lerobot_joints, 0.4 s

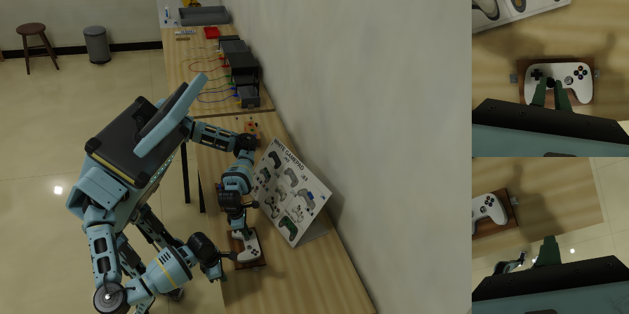R joints 86 51 -60 117 -115 85 29, 512 -215 123, 31 17 -93, 49 -87 0, 0. L joints 103 19 -91 104 -124 93 104, 501 49 69, 34 10 -93, 32 -95 1, 16. Torso joints 406. Base. Camera 834 -958 1364, -28 72 -64, 93 38 2
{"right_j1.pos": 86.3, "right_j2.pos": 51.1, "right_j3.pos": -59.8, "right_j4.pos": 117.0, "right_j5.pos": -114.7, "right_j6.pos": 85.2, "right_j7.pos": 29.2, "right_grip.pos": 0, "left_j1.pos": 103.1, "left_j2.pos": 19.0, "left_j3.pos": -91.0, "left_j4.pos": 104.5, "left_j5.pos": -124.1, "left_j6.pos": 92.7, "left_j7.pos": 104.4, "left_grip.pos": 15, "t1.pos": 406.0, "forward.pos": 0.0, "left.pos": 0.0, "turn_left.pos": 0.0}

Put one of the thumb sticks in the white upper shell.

{"right_j1.pos": 86.3, "right_j2.pos": 51.1, "right_j3.pos": -59.8, "right_j4.pos": 117.1, "right_j5.pos": -114.7, "right_j6.pos": 85.1, "right_j7.pos": 29.2, "right_grip.pos": 0, "left_j1.pos": 102.2, "left_j2.pos": 19.1, "left_j3.pos": -91.2, "left_j4.pos": 104.0, "left_j5.pos": -125.0, "left_j6.pos": 91.8, "left_j7.pos": 104.2, "left_grip.pos": 9, "t1.pos": 406.1, "forward.pos": 0.2, "left.pos": -0.1, "turn_left.pos": 0.0}
